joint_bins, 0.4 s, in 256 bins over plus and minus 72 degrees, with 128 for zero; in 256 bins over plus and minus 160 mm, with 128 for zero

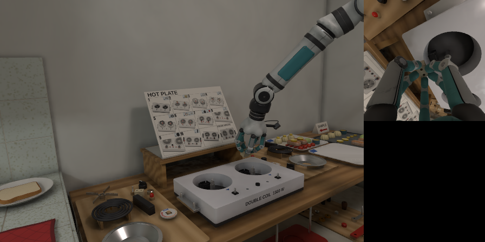R joints -31 28 108 -20 29 -55, 576 268 134, 33 0 -94, -22 97 -7, 24, tips 0 -23 145, 14 -4 141, 10 12 142, -12 18 145, -19 -7 145. Torso joints 694. Base. Camera -143 982 446, 86 -49 -18, -50 -86 -5

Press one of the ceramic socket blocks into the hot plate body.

124 135 129 117 120 135 16 128 128 128 128 128 128 128 128 128 128 128 128 128 128 128 128 128 128 128
